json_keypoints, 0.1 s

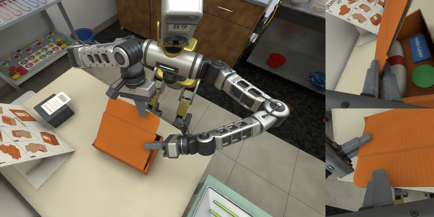R 415 23 246, 26 24 -93, 2 -97 -25, 0. L 487 72 148, 28 -90 -33, -66 7 -75, 6. Base. Camera 642 175 728, -48 -17 -86, -38 93 3
{"right": {"points": [384.3, -6.3, 358.1, 415.2, 32.6, 248.4, 415.6, 13.3, 243.5]}, "left": {"points": [453.4, 179.9, 188.3, 479.0, 72.9, 138.6, 496.0, 71.1, 158.0]}, "base": [0.0, 0.0, 0.000]}

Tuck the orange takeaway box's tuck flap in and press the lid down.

{"right": {"points": [371.6, 8.1, 336.7, 402.4, 47.4, 227.1, 402.7, 28.0, 222.1]}, "left": {"points": [454.0, 179.5, 186.8, 481.1, 72.4, 138.8, 494.5, 71.0, 153.9]}}
